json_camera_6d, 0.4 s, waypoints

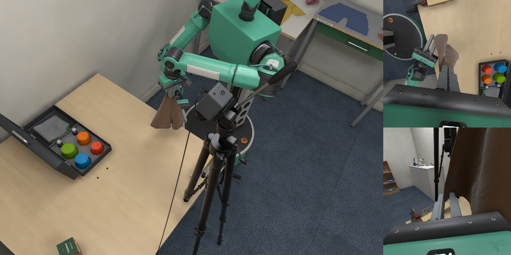R -43 -37 1509, 28 81 -52, -94 12 -32, 12. L -93 -153 1332, -11 57 81, -81 42 -40, 2. Base. Camera 1418, 11 -58 -81
{"right": {"position": [-0.043, -0.037, 1.509], "rotation": [0.194, -0.577, -0.793, -0.940, 0.123, -0.319], "gripper": 0.012}, "left": {"position": [-0.093, -0.153, 1.332], "rotation": [0.571, 0.704, -0.423, -0.814, 0.419, -0.402], "gripper": 0.002}, "base": [0.000, 0.000, 0.000]}

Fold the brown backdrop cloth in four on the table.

{"right": {"position": [-0.043, -0.037, 1.509], "rotation": [0.192, -0.579, -0.792, -0.940, 0.123, -0.318], "gripper": 0.006}, "left": {"position": [-0.093, -0.153, 1.332], "rotation": [0.571, 0.703, -0.424, -0.814, 0.419, -0.402], "gripper": 0.000}, "base": [0.000, 0.000, 0.000]}
